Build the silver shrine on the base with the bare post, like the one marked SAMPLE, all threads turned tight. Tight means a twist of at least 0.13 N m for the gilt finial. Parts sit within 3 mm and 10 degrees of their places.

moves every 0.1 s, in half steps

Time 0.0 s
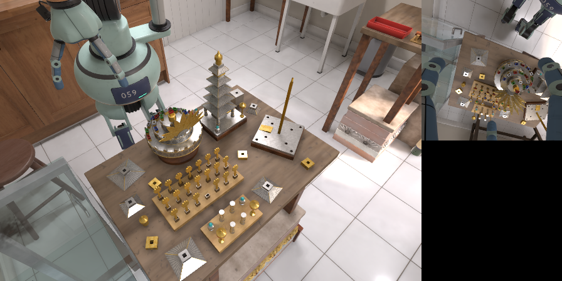C550 R434585376501600500586499552142t500418647i571541647m429541647e417488454

hold
B502503500
B506509500
B511517500
B515524500
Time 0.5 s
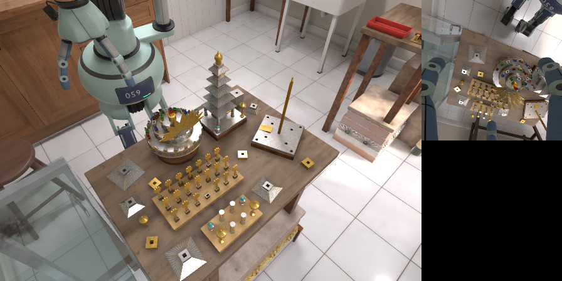C550 R440585376501600500586499552142t500418647i571541647m429541647e422488454

B518528499
B518529499
B516525500
B512519500
B506510500
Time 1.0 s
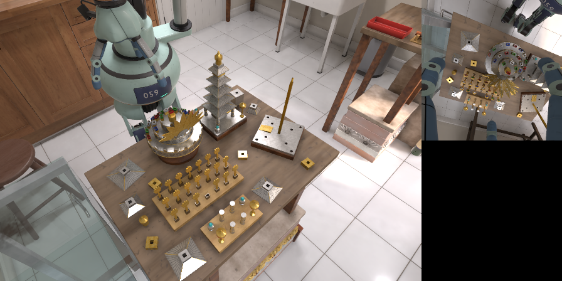C550 R456585375500600500586500552142t500418647i571541647m429541647e438488453

hold
hold
hold
hold
hold
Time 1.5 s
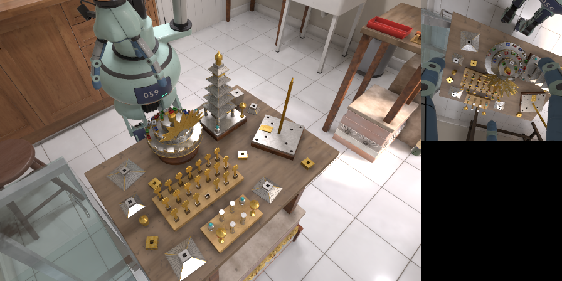C550 R456585375501600500586499552142t500418647i571541647m429541647e439488453

hold
hold
Rt500502500i495497501m505497501
Rt500519506i480489506m520489506
Rt500531508i479488506m521488506
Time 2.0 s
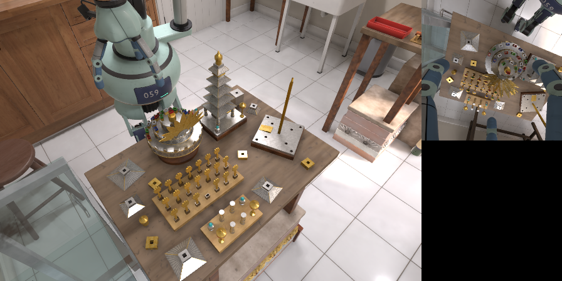C550 R456585375501600500586499552124t500429650i560535650m440535650e439488453

Rt500531506i479488504m521488504
Rt500527502i479488501m521488501
Rt500518500i479488500m521488500
Rt500514498i479488498m521488498
Rt500511497i484491497m516491497
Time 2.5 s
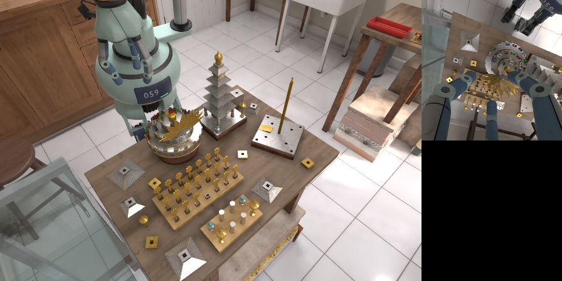C550 R456585375501600500586499552050t500466653i528516652m472516652e439488453

Rt500511495i489494496m511494496
Rt500511494i493496496m507496496
Ri495497497m505497497
hold
R503500497
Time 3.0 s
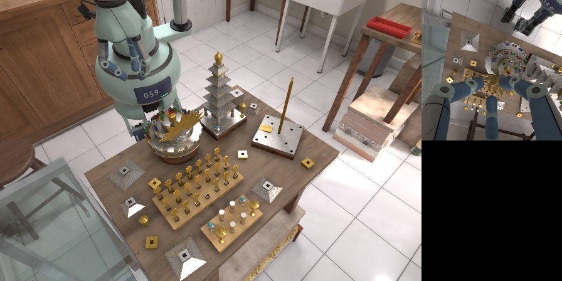C550 R456585375501600500586499552027t500479647i518511647m482511647e439488453

R515506483500498500500
R530514466t500501500
R544532450500496500500
R554550438500494500500
R557560434500494500500
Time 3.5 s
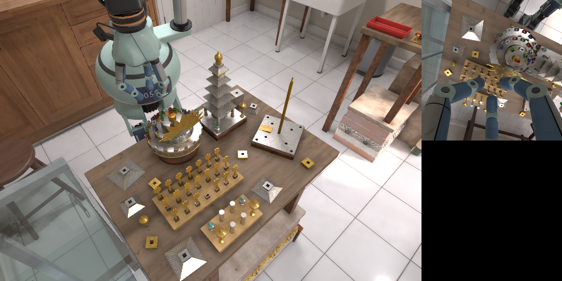C550 R465591365500600500584500554026t500479647i518511647m482511647e443491440

R559562435498494499500
R559564435498494499500
R557562434499494498500
R557562434499494498500
R557562434498494499500
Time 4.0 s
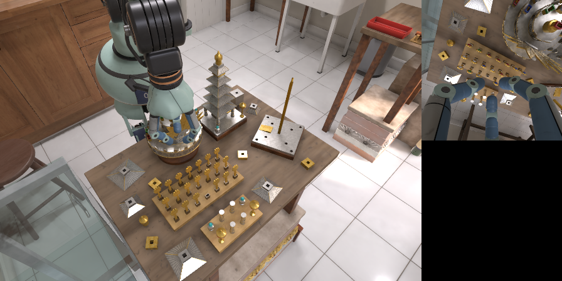C550 R482610345500600501580500560026t500479647i518511647m482511647e453503417

R559564435498494499500
R558564437498496499500
R557564434498496499500
R557564434498494499500
R554568436499494498500
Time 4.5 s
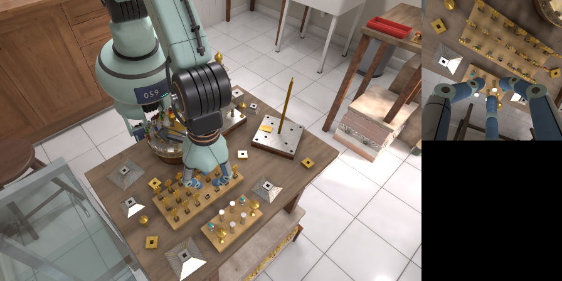C550 R498628328500600501577500564026t500479647i518511647m482511647e464523399

R550568443499494498500
R536562458
R521548475498498499500
R509526488
hold
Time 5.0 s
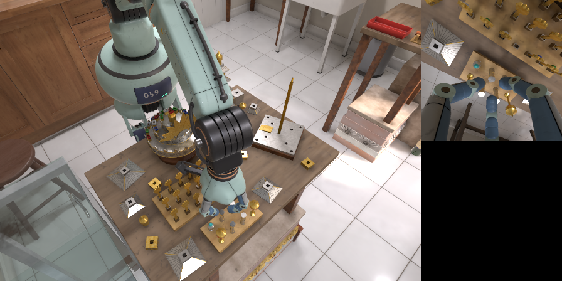C550 R505640320500600500575500566026t500479647i518511647m482511647e470540390

hold
hold
hold
hold
R500522500
R498544499
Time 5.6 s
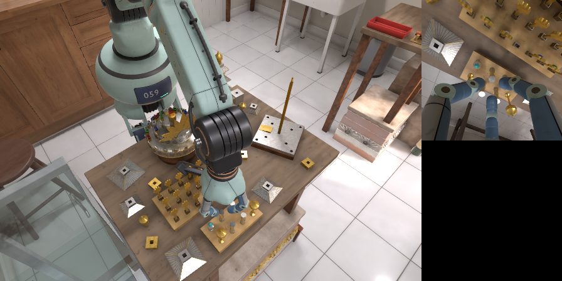C550 R505642320500600500575500566026t500479647i518511647m482511647e470541389

R500552500
R500544500
R499526502
hold
R500500500
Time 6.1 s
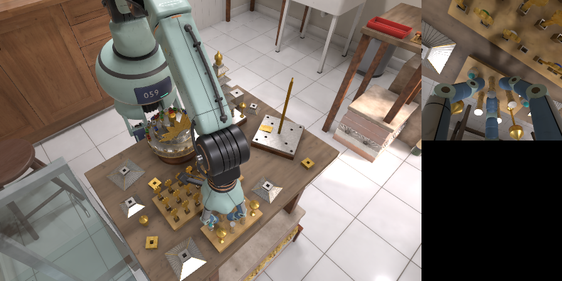C550 R505651320500600500575500566026t500479647i518511647m482511647e471545387

hold
Rt500505500i495497500m505497500
hold
Rt500505500i495497500m505497500
Rt500505500i494497500m506497500
Rt500505500i495497500m505497500
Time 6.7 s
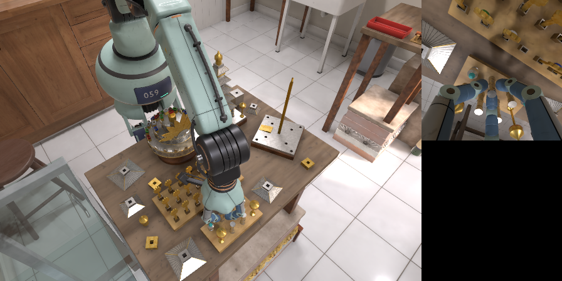C550 R505651320500600500575500566013t500486647i512507647m488507647e471546387

Rt500505500i494497499m506497499
Ri496498499m506496499
Rt500503498i495497497m505497497
Rt500506496i491494494m509495494
Rt500509495i487492492m512493492
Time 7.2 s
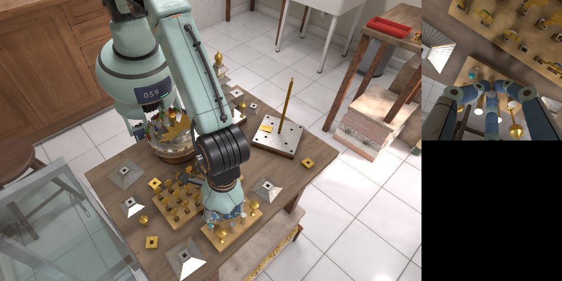C550 R505651320500600500575500566007t500488647i510506647m491505648e471545387

R500498500t500509495i488493493
R500482500
R499464502
R498446516500502500500
R501438535500504500500
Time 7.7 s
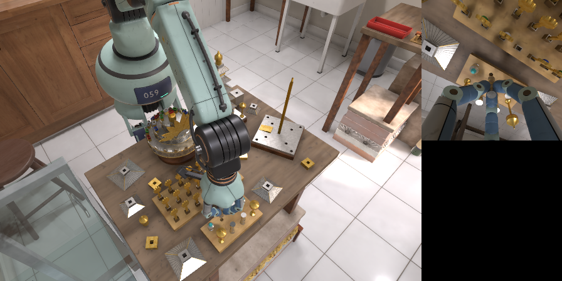C550 R505644321500600500576500565005t500489646i509505647m491505647e470540390

R519442555500506500500
R540458568501506498500
R561476574501506496500
R575488578501508496500
R576498580501508496500
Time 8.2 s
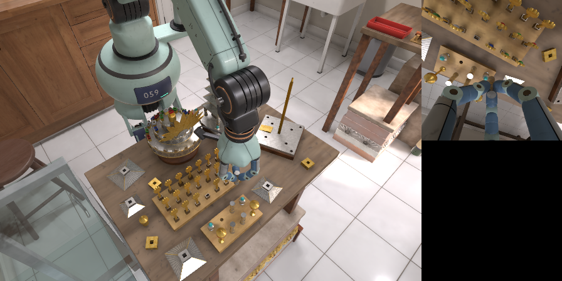C550 R517634339503600499580498560005t500489646i509505647m491505647e474526401

R573504583502506494500
R563506589502506494500
R552508594503506495500
R542510600503506495500
R536514605503506497500
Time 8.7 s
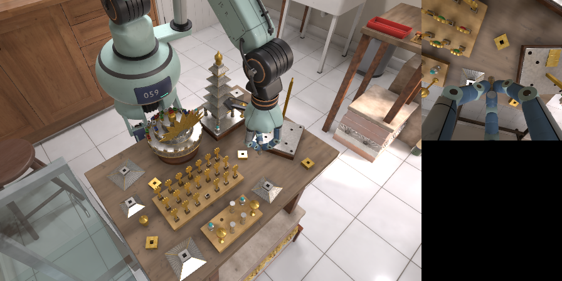C550 R532635362507600500583494556005t500489646i509505647m491505647e480520412

R533518604505506497500
R530522599505506497500
R528528576
R523530547502502501500
R513522522
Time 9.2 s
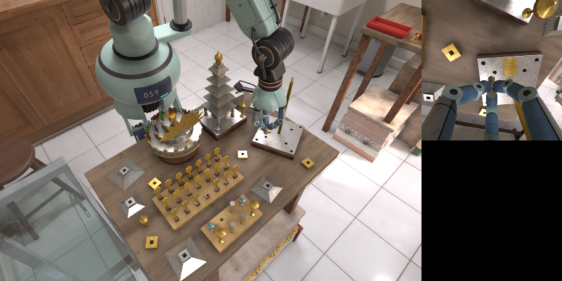C550 R541642387508600502585492551005t500489646i509505647m491505647e485518420

R505506505
R500500500502500499500
hold
hold
R500510500
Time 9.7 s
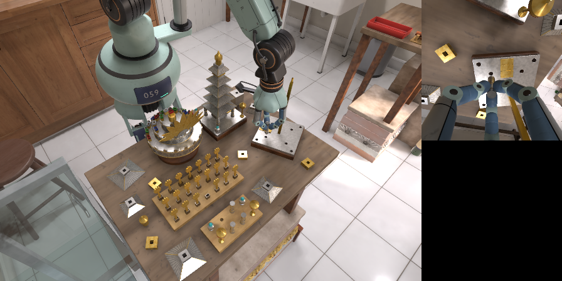C550 R542643388509600503585491551005t500489646i509505647m491505647e486519420

R500520500
R500520500498500499500
R500514500
R500512500
R500512500
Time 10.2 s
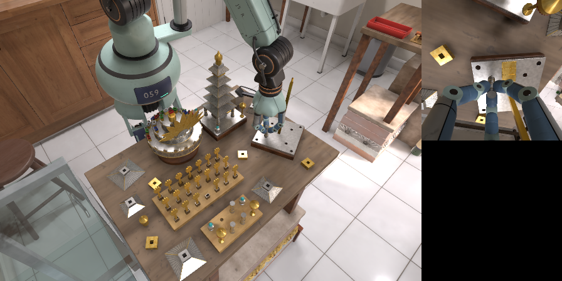C550 R542648388509600502585491551005t500489646i509505647m491505647e488521419

hold
hold
hold
Rt500506497i492494495m509496495
Rt500502499i497498498m503498498
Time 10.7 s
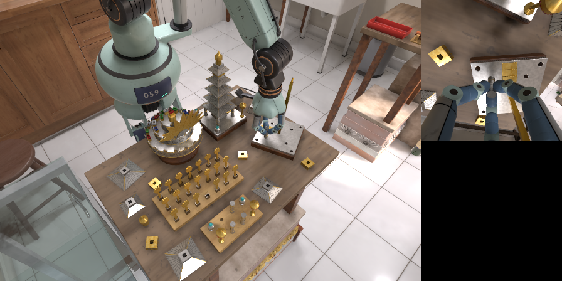C550 R542649388509600502585491551005t500489646i509505647m491505647e488522418

Rt500499500i501501500m499500500
Rt500497500i503502500m497502500
Rt500495500i504502500m496502500
Rt500490500i509505500m491505500
Rt500494500i507504500m493504500
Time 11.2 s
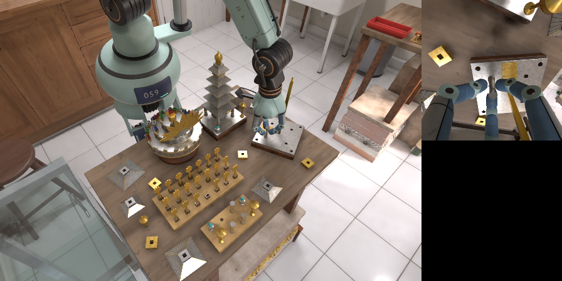C550 R542649388509600502585491551017t500482646i514508647m486508647e488522418

hold
Ri501501500
hold
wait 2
R497480497t500495500i504502500m496502500
R490460491
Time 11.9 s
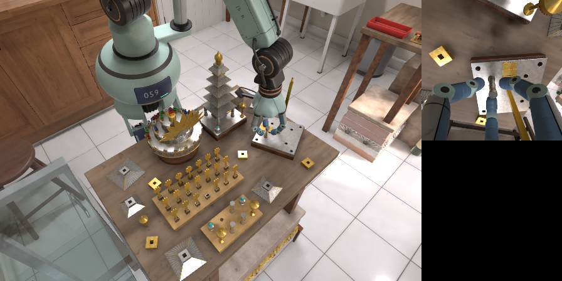C550 R541648388509600502585491551026t500479646i518511647m481511647e487521419

R479454472499502502500
R471458447499504502500
R464468426501504502500m499501500
R460476415501504504500
R458482408499506504500
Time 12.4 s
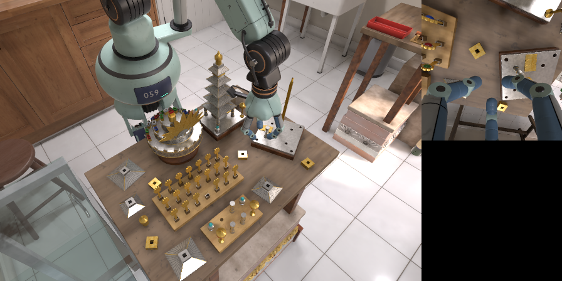C550 R533637373507600503587493549035t500474646i522513647m477513647e480518415

R459484406497506503500
R459488404497506503500
R461492407499506504500
R462494407499506504500
R459494404499506504500
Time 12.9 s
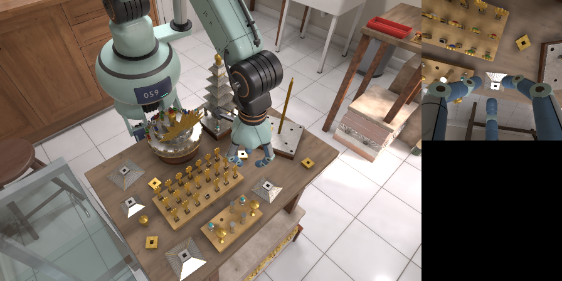C550 R522634347504600501590496544036t500474646i522513647m477513647e475524404

R459496406497506503500
R461500407498506501500
R461502407498506501500
R459502404499508504500
R462506409499506504500
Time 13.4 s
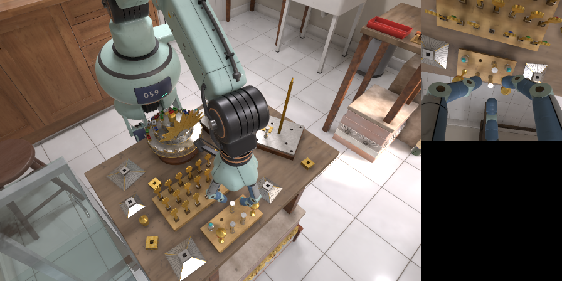C550 R512633323502600501592498539036t500474646i522513647m477513647e472539391

R464512416498506501500
R473520437498504501500
R483526462498502501500
R494520484
hold
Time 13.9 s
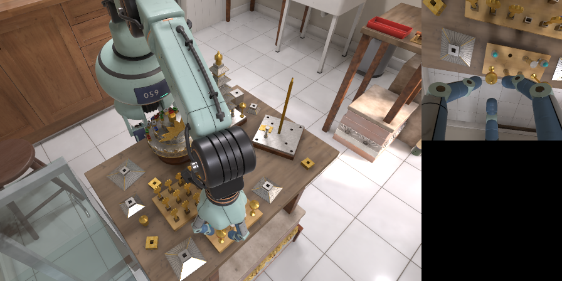C550 R505638307500600500593500536036t500474646i522513647m477513647e469554383

R501500498
hold
R500500500
R500502500
R500518500
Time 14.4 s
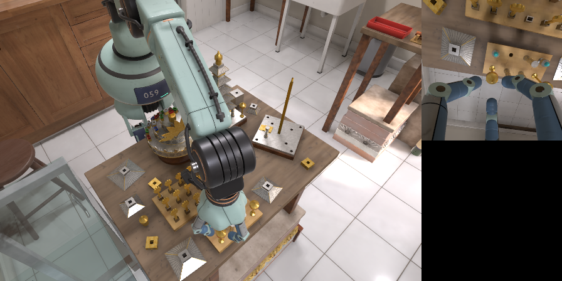C550 R505638306500600500593500535036t500474646i522513647m477513647e469555383

R499536502
R499542502
R500534500
R500520500
hold
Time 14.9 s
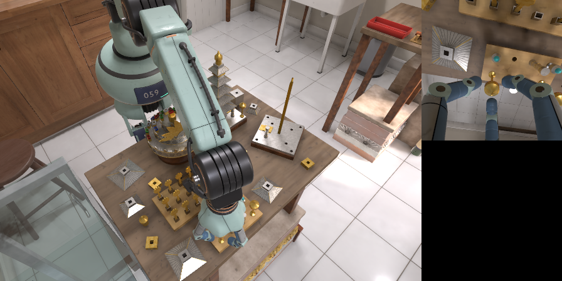C550 R505647306500600500593500535036t500474646i522513647m477513647e470559382

hold
hold
Rt500505500i495497500m505497500
hold
Rt500505500i495497500m505497500
Rt500505500i495497499m505497499
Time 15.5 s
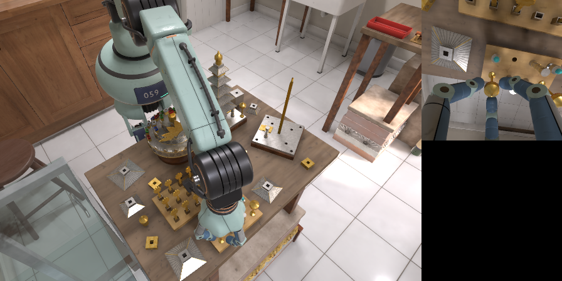C550 R505647306500600499593500535026t500479646i518510647m482511647e470559382

Rt500505500i495497499m505497499
Rt500505500i495497500m505497500
Rt500501499i498499499m502499499
Rt500504498i494496497m506496497
Rt500508496i490494494m510494494
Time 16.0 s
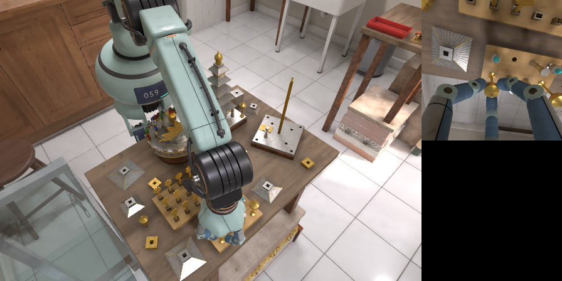C550 R505647306500600499593500535019t500482647i515509647m484509647e470558382

Ri489494494m511494494
R500490500t500508496
R500474500
R500458508
R498446524
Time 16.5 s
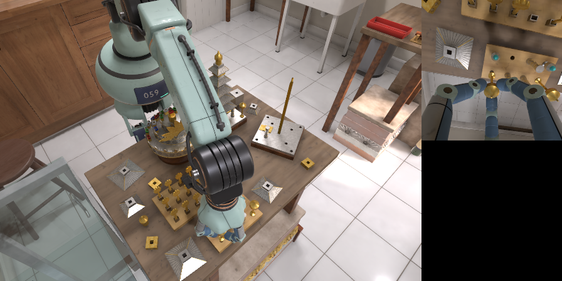C550 R505643307500600499594500535018t500483646i515508646m485508646e470555383

R504442547499500502500
R516446573
R531460587499500502500
R545472588500500500500
R556484585501500498500
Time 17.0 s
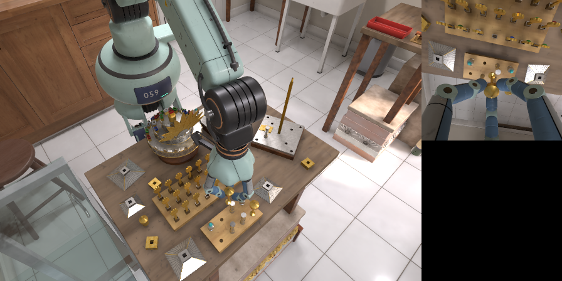C550 R511629326500600498594501535018t500483646i515508646m485508646e471531396

R560492584501500498500
R560498586501500498500
R555502589501500496500
R548506591
R541510596
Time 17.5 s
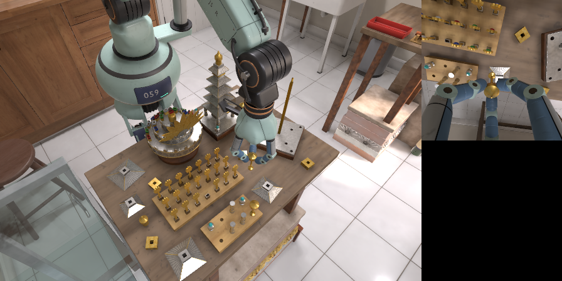C550 R526629350502600498594499535018t500483646i515508646m485508646e477521408

R532512597
R525514600502500501500
R517520600
R515524599504500501500
R515528585
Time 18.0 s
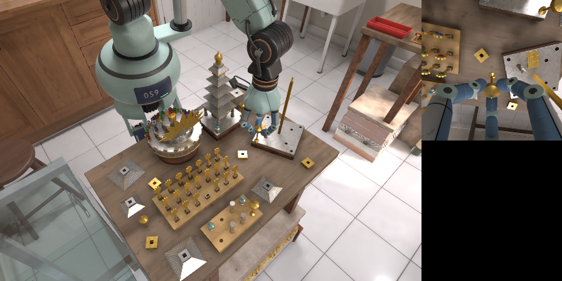C550 R532634378501600499594499535018t500483646i515508646m485508646e480515419

R516534558
R513528530501500502500
R506512510
hold
R498500499
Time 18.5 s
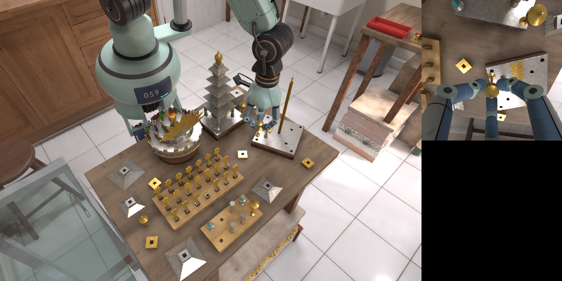C550 R535639386500600499594500535018t500483646i515508646m485508646e483516421

hold
hold
R500510500501500498500
R502520501
R502520499
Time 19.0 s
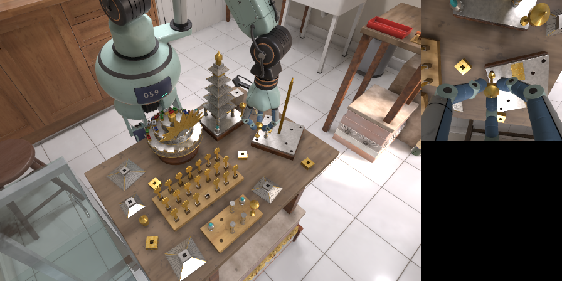C550 R534641386501600500594499535018t500483646i515508646m485508646e484517420

R501516498
R500512500
R499510502
R500506500
hold
